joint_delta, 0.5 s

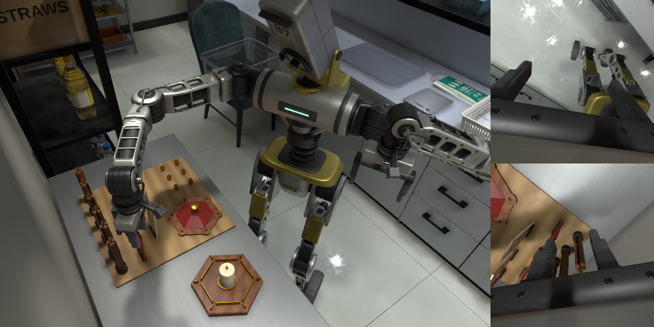R joints 90 34 -91 66 -89 89 -82, 561 -238 211, 0 0 -100, 92 40 0, 48. L joints 109 81 -69 143 125 -110 69, 220 271 354, 0 0 -100, 0 -100 0, 110. Torso joints 470. Base. Camera 925 259 1010, -65 -33 -69, -48 88 3

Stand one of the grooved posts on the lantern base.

R490490502311495496380500 L500500500500500500499500 B500500500
